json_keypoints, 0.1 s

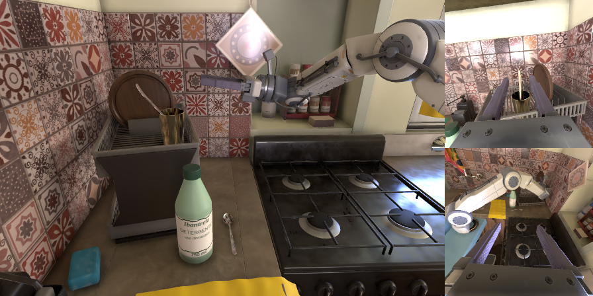R 604 9 459, -5 89 -46, 100 7 3, 80. L 712 709 359, -18 98 13, 98 18 0, 44. Camera 41 584 473, 91 11 -41, 12 -99 0
{"right": {"points": [610.3, -97.8, 514.2, 554.4, 4.9, 457.5, 654.0, 12.3, 460.6]}, "left": {"points": [733.3, 591.6, 343.2, 743.9, 714.3, 359.2, 680.6, 703.0, 359.0]}}

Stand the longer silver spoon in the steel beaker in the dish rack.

{"done": true}
